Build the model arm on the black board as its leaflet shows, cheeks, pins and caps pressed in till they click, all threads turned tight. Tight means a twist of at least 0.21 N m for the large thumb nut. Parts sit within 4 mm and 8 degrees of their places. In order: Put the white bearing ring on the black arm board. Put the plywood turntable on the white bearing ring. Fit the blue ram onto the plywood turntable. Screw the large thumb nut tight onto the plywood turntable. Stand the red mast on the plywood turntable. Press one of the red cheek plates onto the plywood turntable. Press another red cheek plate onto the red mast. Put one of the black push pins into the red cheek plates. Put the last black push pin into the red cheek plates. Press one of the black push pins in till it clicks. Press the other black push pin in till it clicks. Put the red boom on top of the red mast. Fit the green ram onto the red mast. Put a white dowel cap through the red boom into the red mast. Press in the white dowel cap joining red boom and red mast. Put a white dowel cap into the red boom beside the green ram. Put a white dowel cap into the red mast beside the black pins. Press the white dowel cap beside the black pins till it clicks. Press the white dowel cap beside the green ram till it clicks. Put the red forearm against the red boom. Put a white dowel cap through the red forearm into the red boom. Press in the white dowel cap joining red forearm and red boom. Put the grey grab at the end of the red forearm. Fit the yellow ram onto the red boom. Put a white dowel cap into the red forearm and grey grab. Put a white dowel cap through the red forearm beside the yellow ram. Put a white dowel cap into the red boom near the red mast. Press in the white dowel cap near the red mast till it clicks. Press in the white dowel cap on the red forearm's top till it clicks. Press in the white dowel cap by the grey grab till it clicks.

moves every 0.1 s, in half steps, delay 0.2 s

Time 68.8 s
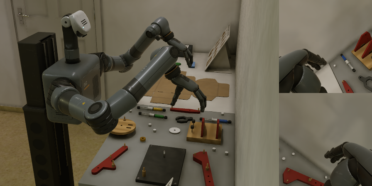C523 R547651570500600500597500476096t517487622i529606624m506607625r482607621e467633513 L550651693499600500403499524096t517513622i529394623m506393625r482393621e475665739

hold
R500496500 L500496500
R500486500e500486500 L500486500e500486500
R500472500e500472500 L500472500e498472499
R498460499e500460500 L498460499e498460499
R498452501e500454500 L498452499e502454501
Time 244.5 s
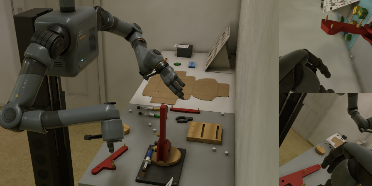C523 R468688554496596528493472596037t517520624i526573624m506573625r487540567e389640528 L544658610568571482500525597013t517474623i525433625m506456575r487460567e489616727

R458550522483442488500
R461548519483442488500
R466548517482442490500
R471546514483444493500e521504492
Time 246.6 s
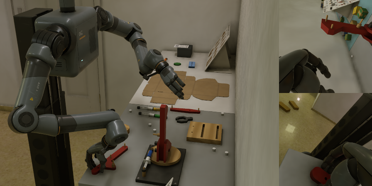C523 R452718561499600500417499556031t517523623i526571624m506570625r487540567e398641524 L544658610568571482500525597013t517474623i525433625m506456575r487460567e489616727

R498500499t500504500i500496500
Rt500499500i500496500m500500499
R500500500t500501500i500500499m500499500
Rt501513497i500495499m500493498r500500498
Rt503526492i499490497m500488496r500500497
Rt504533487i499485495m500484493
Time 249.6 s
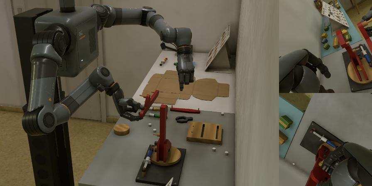C523 R501657573595508470493600505022t516528623i525566624m506566625r486543556e414637517 L545647610499600500489500599013t517474623i525433625m506456575r487460567e508592715

R520500496501500498500
R507500498
R501500498
hold
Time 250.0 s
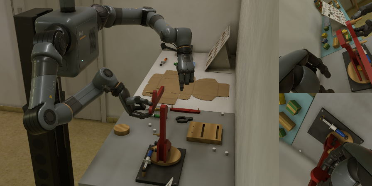C523 R508655571596501473500600503022t516528623i525566624m506566625r486543556e416636516 L545647610499600500489500599013t517474623i525433625m506456575r487460567e508592716

hold
hold
R502500501502500501500
R504500499504500501500
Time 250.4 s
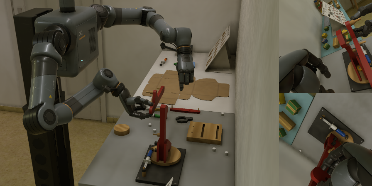C523 R508655571596501473500600503022t516528623i525566624m506566625r486543556e416636516 L545647610499600500489500599013t517474623i525433625m506456575r487460567e508592716

R504500499
hold
hold
R500500500
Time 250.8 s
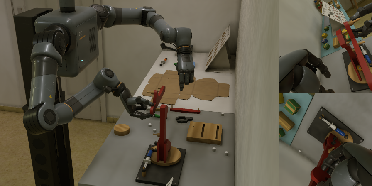C523 R509655571596502473499600505022t516528623i525566624m506566625r486543556e416636516 L545647610499600500489500599013t517474623i525433625m506456575r487460567e508592716

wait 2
R500500500
R502500499499498502500
R504500499
R504498499
R504498499
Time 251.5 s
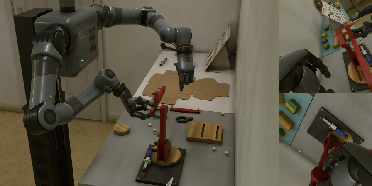C523 R510655571596503474498600504022t516528623i525566624m506566625r486543556e417635515 L545647610499600500489500599013t517474623i525433625m506456575r487460567e508592716

R504498499
R506500500
R507500498
R505500497
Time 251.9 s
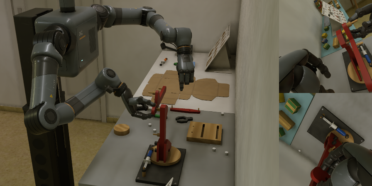C523 R511655570596503474498600504022t516528623i525566624m506566625r486543556e417635515 L545647610499600500489500599013t517474623i525433625m506456575r487460567e508592716

R507500498
R509498499
R509498499m500482492
R507500498
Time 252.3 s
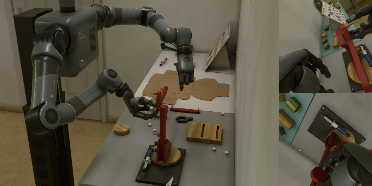C523 R512655570596503474498600504022t516528623i525566624m506566625r486543556e418635515 L545647610499600500489500599013t517474623i525433625m506456575r487460567e508592716

R507500498
R505500497
R504500499
R504500499
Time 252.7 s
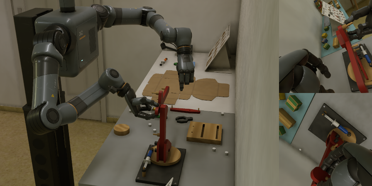C523 R514655570596503474498600504022t516528623i525566624m506566625r486543556e419635515 L545647610499600500489500599013t517474623i525433625m506456575r487460567e508592716

hold
hold
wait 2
R500500500496500501500
R500500500493500502500
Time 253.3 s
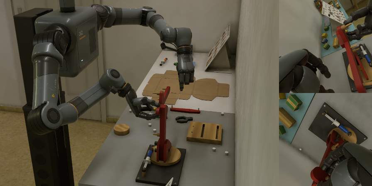C523 R515655569596503474498600504022t516528623i525566624m506566625r486543556e420635515 L545647610499600500489500599013t517474623i525433625m506456575r487460567e508592716

R500500500496500501500
R500500500
R500500500498500499500
hold
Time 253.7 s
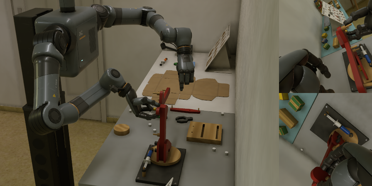C523 R515655569596502474498600501022t516528623i525566624m506566625r486543556e421636516 L545647610499600500489500599013t517474623i525433625m506456575r487460567e508592716

hold
Rt503516496i499492498m500491496
Rt499500500i500499500m500499500
Rt500499500i500501500m500501500
Rt500499500i500502500m500502500
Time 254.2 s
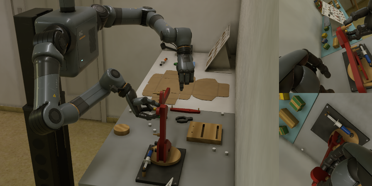C523 R515655569596502474498600500023t517527623i525566624m506566625r486543556e421636516 L545647610499600500489500599013t517474623i525433625m506456575r487460567e508592716

Rt500499500i500503500m500502500
Rt500498500i500503500m500503500
Rt500494500i501506500m500506500r500499504
Ri500504500r500499505
Rt501497500i500503500r500499505
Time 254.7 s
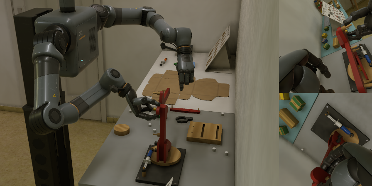C523 R515655569596502474498600500030t516524624i526570625m506569625r486543556e421636516 L545647610499600500489500599013t517474623i525433625m506456575r487460567e508592716

Rr500499505
Rr500499505
Rr500499504
hold
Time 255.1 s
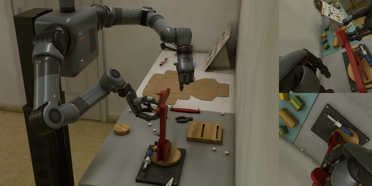C523 R515655569596502474498600500038t517520624i526573625m506574625r487541563e421636516 L545647610499600500489500599013t517474623i525433625m506456575r487460567e508592716

Rr500500501
hold
R489500503 L505500518
R470500508 L512500550
R457498512 L516500570499500502500
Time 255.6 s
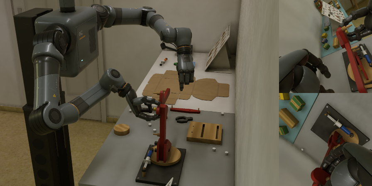C523 R514655569596502474498600500038t517520624i526574625m506574625r487540566e420636516 L545647610499600500490500599013t517474623i525433625m506456575r487460567e508592716

R454496515 L517500572
R461498511 L514500557
R480502504 L508500528
L504500507
